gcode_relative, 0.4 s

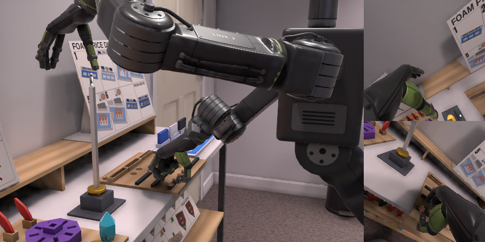R 359 89 19, 1 0 -100, 100 -3 1, 17, tips 17 24 107, 17 70 108, 7 44 74, -10 40 66, -22 39 59. L 563 192 324, 0 0 -100, -100 0 0, 96, tips 15 12 123, 21 -106 124, 4 -106 125, -13 -107 122, -28 -104 102. Base. Camera 45 958 395, 30 -93 -22, -95 -31 1

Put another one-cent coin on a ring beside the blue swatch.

T1 G91 G1 X0.8 Y1.5 Z-5.1 A0.1 B-0.4 C0.0 S17.9
